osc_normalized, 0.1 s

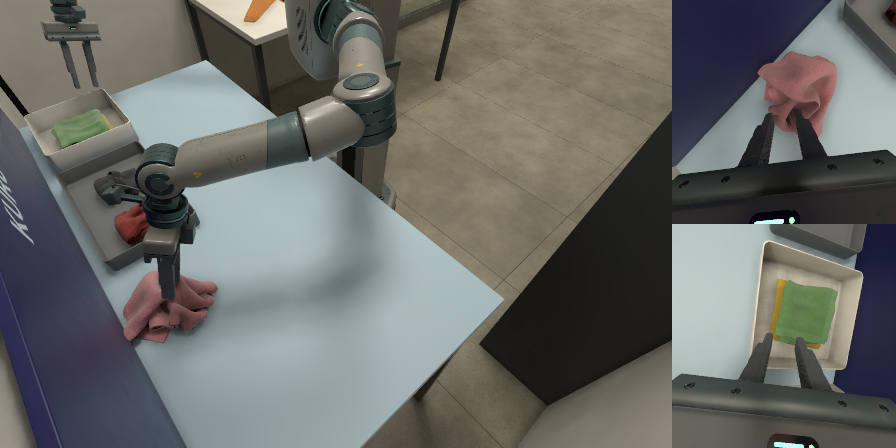R 755 -191 137, 21 28 -94, 93 22 28, 37. L 672 605 109, 30 13 -94, -32 -92 -23, 34. Base. Camera 546 1077 765, -28 -55 -79, -89 45 0

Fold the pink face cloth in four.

[0.000, 0.000, 0.000, 0.000, 0.000, 0.000, 0.42, 0.001, 0.049, -0.023, -0.001, -0.008, 0.020, 0.47, 0.000, 0.000, 0.000]
